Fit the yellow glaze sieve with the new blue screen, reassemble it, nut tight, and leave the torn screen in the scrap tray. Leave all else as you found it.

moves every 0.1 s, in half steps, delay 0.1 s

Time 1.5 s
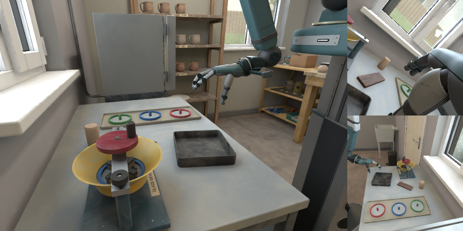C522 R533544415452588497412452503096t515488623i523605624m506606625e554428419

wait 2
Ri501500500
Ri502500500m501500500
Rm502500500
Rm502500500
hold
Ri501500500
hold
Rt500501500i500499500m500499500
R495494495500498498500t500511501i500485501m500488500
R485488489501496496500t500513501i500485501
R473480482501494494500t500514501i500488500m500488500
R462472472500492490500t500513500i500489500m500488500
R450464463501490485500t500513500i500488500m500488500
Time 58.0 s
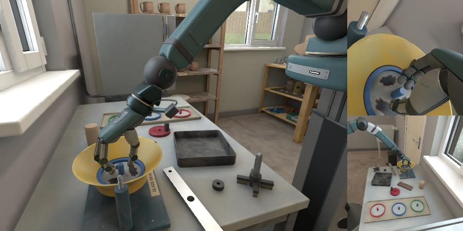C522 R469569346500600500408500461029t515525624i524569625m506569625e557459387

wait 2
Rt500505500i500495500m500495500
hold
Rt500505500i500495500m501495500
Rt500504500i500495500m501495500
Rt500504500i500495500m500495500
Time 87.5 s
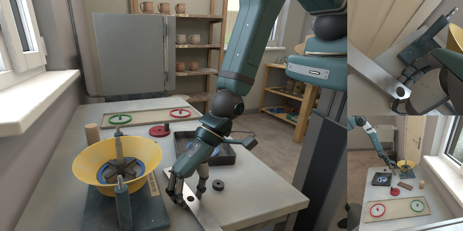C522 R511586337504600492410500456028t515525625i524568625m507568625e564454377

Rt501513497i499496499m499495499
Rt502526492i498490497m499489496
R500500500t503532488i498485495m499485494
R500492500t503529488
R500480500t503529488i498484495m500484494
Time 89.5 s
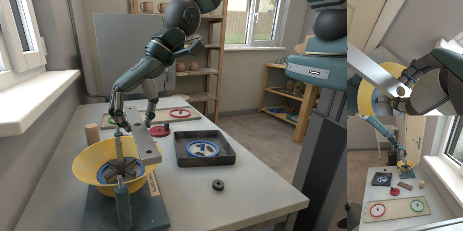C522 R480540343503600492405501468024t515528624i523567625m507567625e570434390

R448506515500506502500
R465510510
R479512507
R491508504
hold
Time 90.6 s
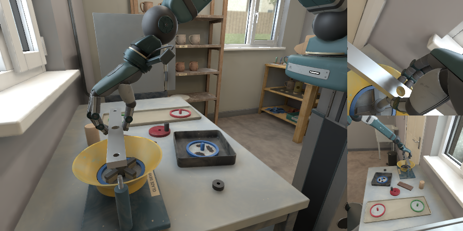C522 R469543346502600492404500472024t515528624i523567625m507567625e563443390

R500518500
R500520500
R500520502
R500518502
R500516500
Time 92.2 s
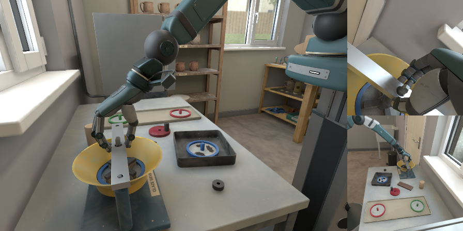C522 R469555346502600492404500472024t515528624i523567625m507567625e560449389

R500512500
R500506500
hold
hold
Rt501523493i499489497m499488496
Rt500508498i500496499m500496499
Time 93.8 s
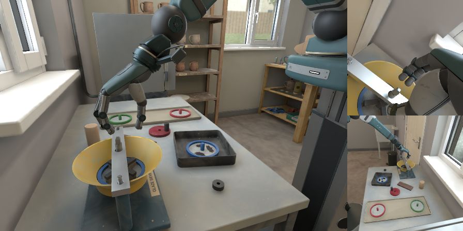C522 R475542346502600492405499470044t515517624i524576625m507576625e565439391

R587510502504488499500
R597528501504488499500
R601544502504488501500
R599554501504486501500
R595562502504486499500
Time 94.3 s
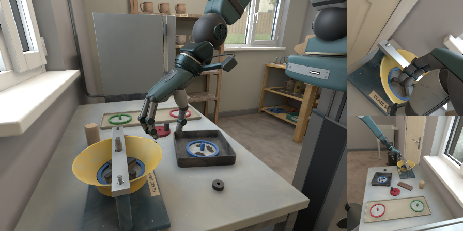C522 R500548348501600496408499460043t515517624i524576625m507576625e574429391

R593566500504488499500
R588568499502488500500
R580566499502488501500
R566558501502488501500
R553550500502492500500
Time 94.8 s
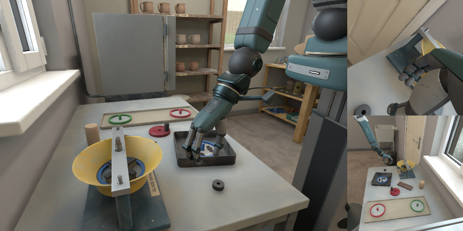C522 R523565349500600499414499449043t515517624i524576625m507576625e575431385

R535538500502494500500
R522528499
R510516500
hold
R500500500500500500500
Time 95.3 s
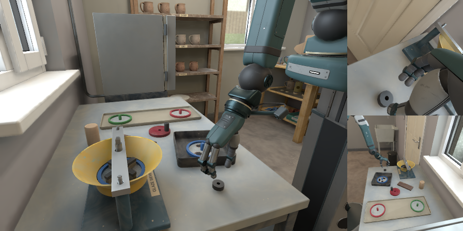C522 R530573349500600500416500446043t515517624i524576625m507576625e573436381

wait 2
R500508500
R502518500
R502530500
R502536500
R500536500
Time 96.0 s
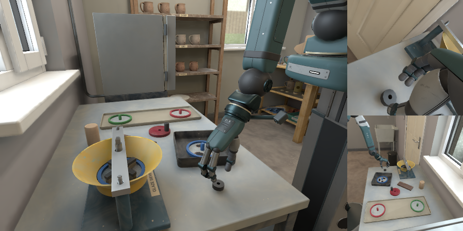C522 R530577349500600500416500446043t515517624i524576625m507576625e571439380

R500532500
R500526500
R500518500
hold
R500502500
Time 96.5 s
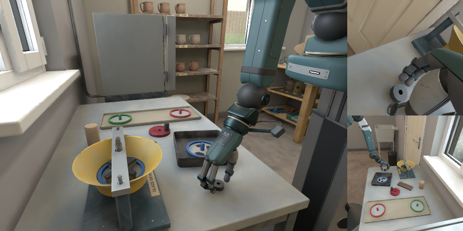C522 R530585348500600500416500446043t515517624i524576625m507576625e568446378

hold
hold
Rt500505500i500496500m499495500
hold
Rt500505500i500496500m500496500
Rt500504500i500496500m500496500
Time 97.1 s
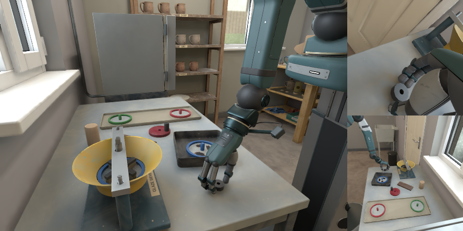C522 R530585348500600500416500446036t515521624i524572625m506572625e568446378

Rt500504500i500496500m500496500
Rt500504500i500496500m500496500
Rt500504500i500496500m500496500
Rt500504500i500496500m500496500
Rt500499500i500496500m500500501
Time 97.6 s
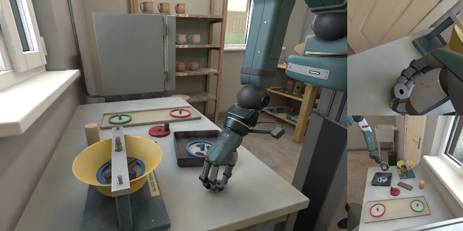C522 R530585348500600500416500446025t515526625i524566625m506566625e568446378

Rt500503499i499500500m500499500
Rt501508498i499499499m500497498
Rt501512497i499498499m500496498
R500496500t501508498
R500486500i500496499
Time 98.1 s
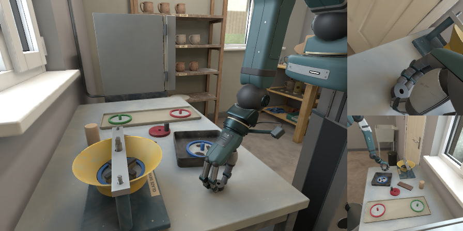C522 R530585348500600500416500446023t515528624i523566625m506566625e568446378

R498476499t500507499
R488466495
R476458487t500508498
R462450480t500509498i499496499m500496499
R450446473m500495499
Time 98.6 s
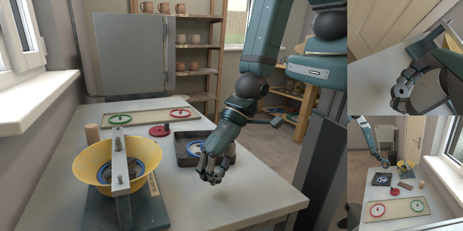C522 R526577346500600500416500446023t515528624i524566625m506566625e570441379

R438440465i499495499
R429436460t501509498
R424436459t501510498
R422438457
R422442457500502500500
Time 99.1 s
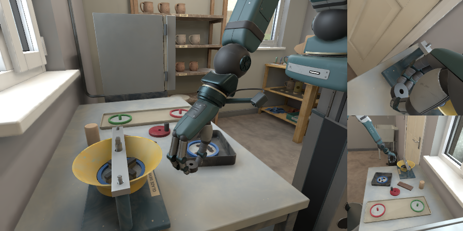C522 R509560336500600500416500446023t515528624i524566625m507565625e573435382

R419446456
R419448454t501511497
R422454457m500494498
R429464461i500494499
R439476467
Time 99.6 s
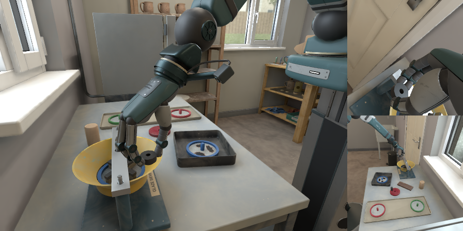C522 R487547324501600500415501447023t515528624i524566625m507566626e570440380

R448488471
R462502480
R479512489
R491512496
R498506499499502502500
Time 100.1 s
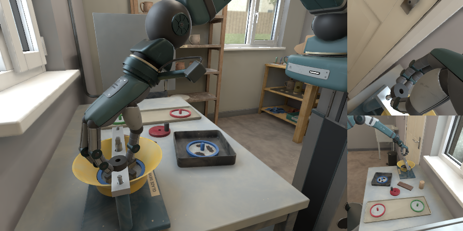C522 R477546318501600501415501447022t515528624i524566625m507565625e565451378

hold
hold
R500500500500500500500
R500504502
R503510503498502499500
R503516503498504499500
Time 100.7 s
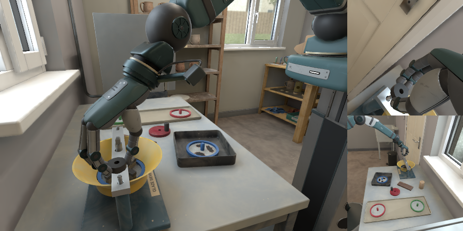C522 R477547318500600500415500447022t515528624i524566625m507565625e565451378

R500522502
R500522500
R500518500
R500512500
hold
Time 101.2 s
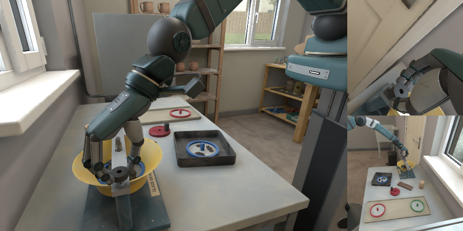C522 R477552318501600499414500449022t515528624i524566625m507565625e564454377

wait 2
Rt501508498i499496498m499496498
Rt500503500i500499500m500499500
Rt500499500i500501500m500501500
Rt500497500i500503500m500503500
Rt500495500i500505500m500505500
Ri500504500
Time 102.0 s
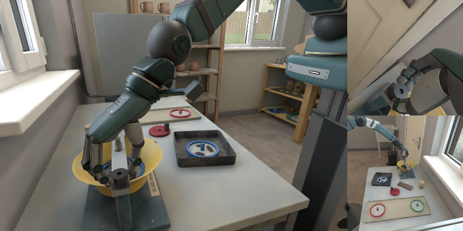C522 R477553318501600499414500449027t515525624i524568625m507568625e564454377

Rt500498500
hold
R497500503
R483502514i499500500
R474502521502500501500
R498500484502494500500
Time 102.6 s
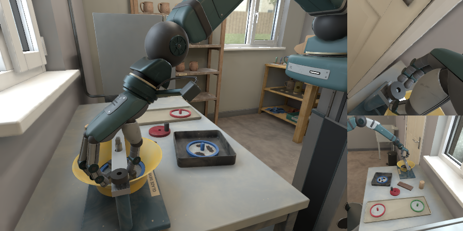C522 R475553320500600499414500449033t515523624i524571625m507571626e563455378

R532500445502488500500
R543500455
R530500495t502502500
R495498547500506500500t501501500
R462498573500512500500
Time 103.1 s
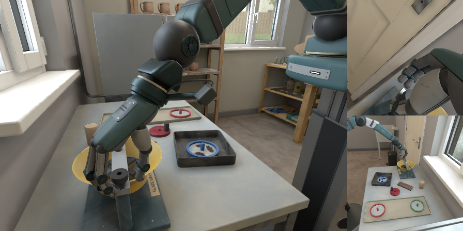C522 R481553315500600500417500445034t515523624i524571625m507571626e565454375

R458502547500510500500
R474502502
R506500455500494500500
R535498432500488500500
R541498457
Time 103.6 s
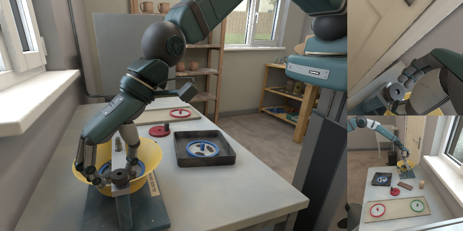C522 R476553317501600500415501447035t514521625i524571625m507572626e563457377

R530500497t501501500
R494500545500506500500
R461500571500512500500
R458502547
R474502504i500498500
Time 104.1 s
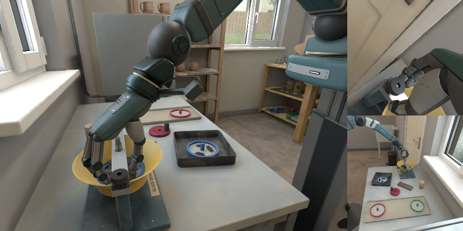C522 R476553323500600500414500449035t515522625i524572626m507572626e564454378

R506500455500494500500
R535498432500488500500
R541498455500490500500
R528500497
R495500547500506500500
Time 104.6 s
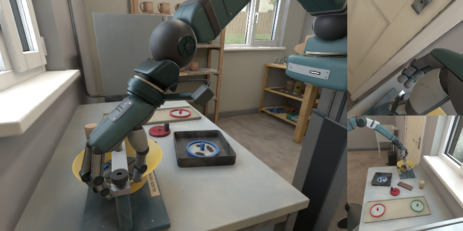C522 R480553313500600501417501444034t515522625i524571626m507572626e565456375

R464498572500514500500
R458500547
R472502503500502500500
R506502455500494500500
R535500432500488500500
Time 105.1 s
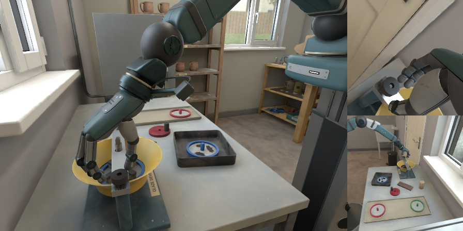C522 R474553321500600500414501449034t515522625i524571626m507572626e562456378

R543498457
R530498497
R492500545500506500500
R461500571500512500500
R458502547500510500500
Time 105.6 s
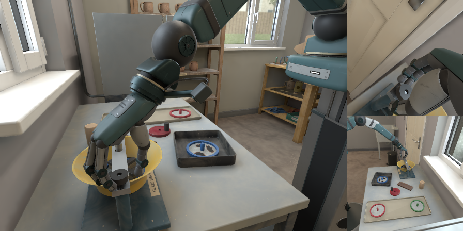C522 R478553319500600500415500447035t515522625i524572626m507573626e565454376

R474502504500502500500
R506500455500494500500
R535498432500488500500
R543498455
R530500497
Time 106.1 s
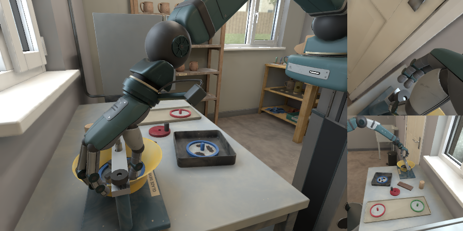C522 R479553314500600500417501445035t515521625i524571626m507572626e564457375

R493500547500506500500
R462500573500512500500
R458502547500510500500
R474500502500502500500
R506500455500494500500
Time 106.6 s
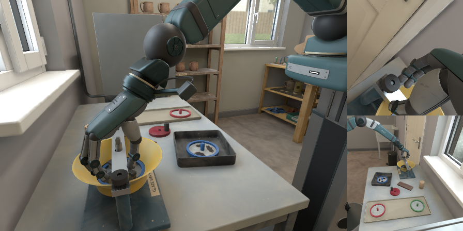C522 R474553323500600500414500450034t515522625i524571626m507572626e563455379

R535500432500488500500
R541500455
R530498497
R495500547500506500500
R462500573500512500500
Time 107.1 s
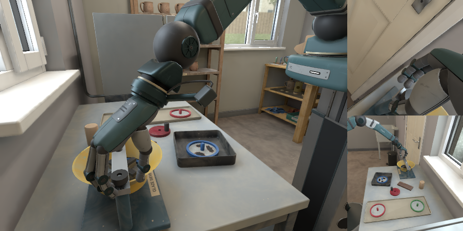C522 R481553315500600500416500445034t515522625i524571626m507572626e565455375

R458502547
R474500502
R506500455500494500500
R535500432500488500500
R541500457
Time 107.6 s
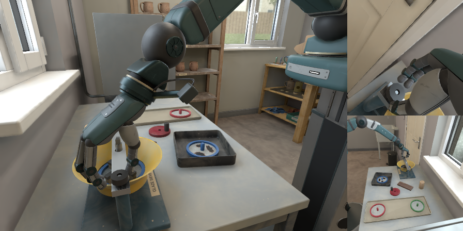C522 R476554317501600500415501447036t514521625i524571626m507572626e563457377

R530500497
R494498545500506500500
R461498571500512500500
R456502550500510500500
R472502505500502500500
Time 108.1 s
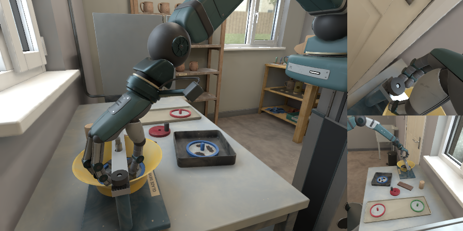C522 R476554323500600500414500449035t515522625i524572626m507572626e564454378

R508500455500494500500
R537500431500488500500
R541498455
R528498495
R494500545500506500500
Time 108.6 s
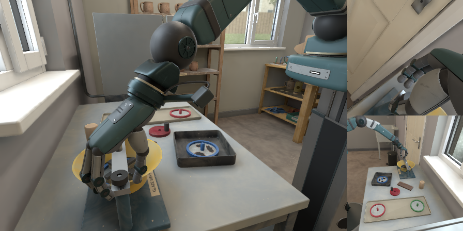C522 R480554313500600500417500445034t515522625i524571626m507572626e565456375

R465498570500510500500
R475500533505496503500
R500500484510482506500
R509500471507482504500
R505500486
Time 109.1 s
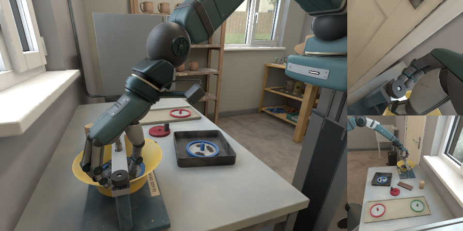C522 R477553319497600504419500441034t515522625i524571626m507572626e564455377

hold
R500498502500500500500
Rt500506500i500494500m500494500
R500500498
Rt500505500i500494500m500494500
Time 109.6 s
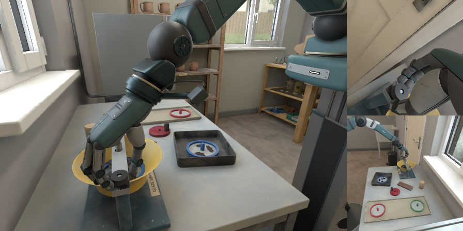C522 R478553318497600505420500440028t515525625i524568626m507568626e564455376

Rt500500499i500494500
Rt500507498i499496499m500496498
Rt502521494i498491497m499490496
Rt503533488i498485494m499485493
Rt504536485i498483493m499483492
R500498502498502500500i497482493m499482492
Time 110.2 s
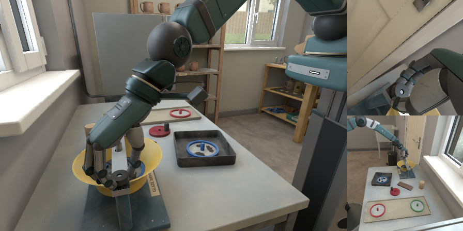C522 R477554318497600505420500440021t516528624i524564625m506565625e564455376

R499498502493512496500
R499498502486524491500t502531487i497484494m499484493
R497498505481530490500t502533486i498483494m499483493
R498498507479530491500t504534485m499482492
R498498507479530491500
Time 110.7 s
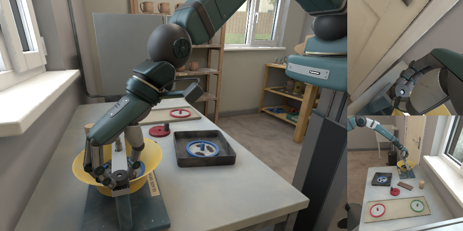C522 R478554318503600494411500455020t514529624i525563625m506565625e564455377

R498500507479530491500
R498500509478530493500
R500500508476530493500
R500500508476530495500
R500500508476528495500
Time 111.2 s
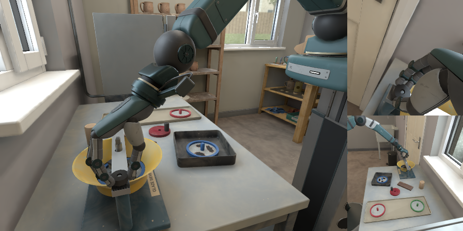C522 R477554318505596473402500480019t512529624i525562625m506566625e564453378

R500500508485518497500t509534486
R499500506494508499500
hold
hold
Rt507526490i497488495m500485494
Rt502509498i499496499m500495499
